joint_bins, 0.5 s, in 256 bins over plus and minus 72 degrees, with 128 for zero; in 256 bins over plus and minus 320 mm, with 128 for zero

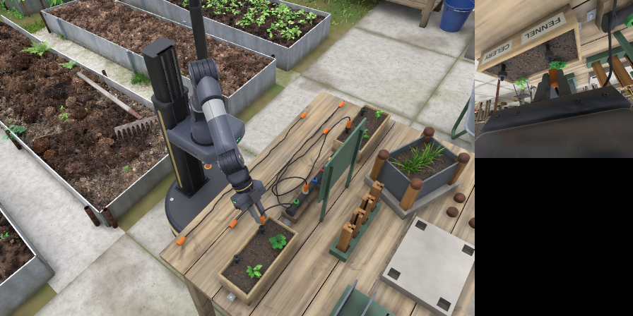R joints 34 37 70 22 42 -40, 610 -302 160, 58 -8 -81, 13 99 -1, 17. Torso joints 448. Base. Camera 1018 -818 1220, -45 48 -75, 77 63 -6

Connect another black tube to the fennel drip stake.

128 129 129 129 127 127 0 128 128 128 128
